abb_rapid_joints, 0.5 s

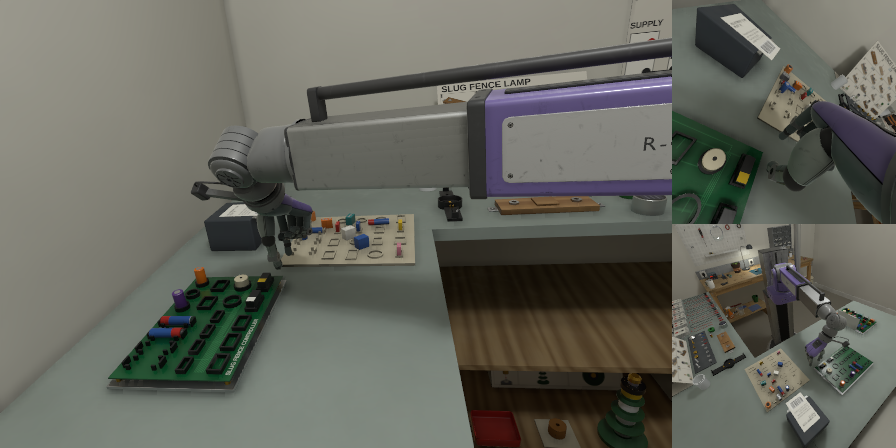R joints 2 87 183 -36 -84 87, 733 -130 61, -1 2 -100, 7 -100 -2, 17, tips 16 21 121, 19 73 123, 7 33 74, -8 29 69, -17 31 60. Torso joints 649. Base. Camera 380 432 376, 37 -85 -38, -93 -36 -10
MoveAbsJ [2.2,87.1,183.2,-35.6,-84.5,86.6], vmax, fine, tool0;
g_MoveTo 16.9;
Set_thumb [16.2,20.9,121.1];
Set_index [18.9,72.8,123.3];
Set_middle [6.7,32.9,74.2];
Set_ring [-8.4,28.8,68.6];
Set_little [-17.4,30.8,59.9];
Set_torso [648.8];
Set_base [0.0,0.0,0.0];

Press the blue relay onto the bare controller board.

MoveAbsJ [13.1,86.8,193.1,-35.5,-97.4,105.4], vmax, fine, tool0;
g_MoveTo 15.5;
Set_thumb [14.7,23.3,122.5];
Set_index [15.3,72.1,123.3];
Set_middle [5.8,36.0,86.9];
Set_ring [-8.9,31.4,78.4];
Set_little [-18.0,32.7,70.8];
Set_base [-0.2,0.0,0.0];
